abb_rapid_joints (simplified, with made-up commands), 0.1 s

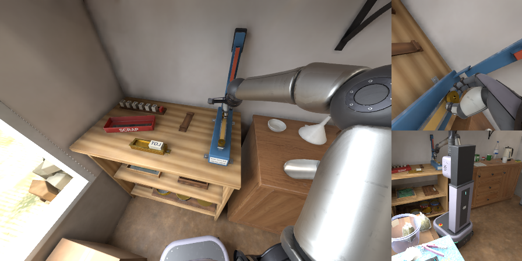R joints 149 20 13 93 -60 -34 54, 590 -205 897, -1 1 -100, 96 -27 -1, 20, tips 10 23 104, 20 55 106, 5 57 105, -8 34 49. Torso joints 608. Base. Head -7 46. Camera 131 -11 1283, 69 -8 -72, -12 -99 0
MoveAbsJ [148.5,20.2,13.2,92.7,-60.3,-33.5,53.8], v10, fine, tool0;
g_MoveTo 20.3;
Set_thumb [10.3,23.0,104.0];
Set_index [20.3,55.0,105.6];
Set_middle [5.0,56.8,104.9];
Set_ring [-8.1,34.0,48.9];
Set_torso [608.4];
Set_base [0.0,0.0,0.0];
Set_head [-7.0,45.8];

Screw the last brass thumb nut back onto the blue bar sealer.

MoveAbsJ [145.1,2.2,6.1,84.9,-49.3,-48.3,84.7], v800, fine, tool0;
g_MoveTo 5.7;
Set_thumb [15.6,38.3,99.2];
Set_index [19.1,46.5,103.0];
Set_middle [4.7,49.3,102.4];
Set_ring [-8.1,34.5,48.3];
Set_base [-0.2,0.0,0.0];
Set_head [-7.1,45.8];
